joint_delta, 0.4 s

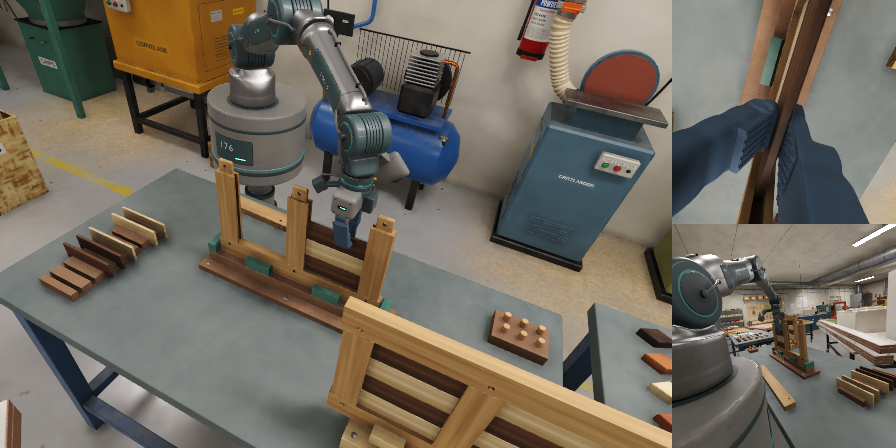R joints -48 61 51 0 68 -40, 529 546 990, 0 -1 -100, -100 4 0, 7. Torso joints 255. Base. Camera 1137 716 1535, -74 -24 -63, -39 92 10

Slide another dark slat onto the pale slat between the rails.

R500501498500502500515 B500500500
